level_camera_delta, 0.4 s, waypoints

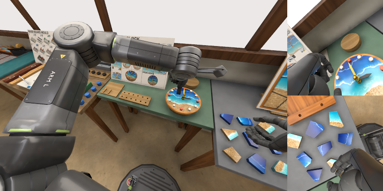R 382 353 147, -6 61 79, 4 79 -61, 20, tips 15 30 125, 21 65 125, 4 65 125, -13 65 121, -27 67 109. L 152 349 343, 0 100 0, -27 0 -96, 24, tips 16 -20 107, 16 -74 108, 6 -44 74, -10 -41 63, -21 -39 59. Base. Camera 1253, -5 75 66, 100 7 0

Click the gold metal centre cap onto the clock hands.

R500500500500500500501t500500500m500500500r500500500l500500500 L460489511500535501501t500500500i500500500m500500499r500501502l500500501 B500500500
